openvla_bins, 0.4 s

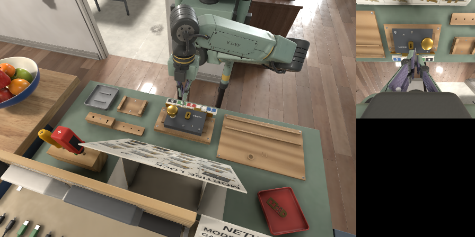R 19 -91 649, 2 55 84, -96 -22 17, 3. Base. Camera 687, -2 -54 -84

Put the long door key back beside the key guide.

142 145 155 128 128 128 0 128 128 128
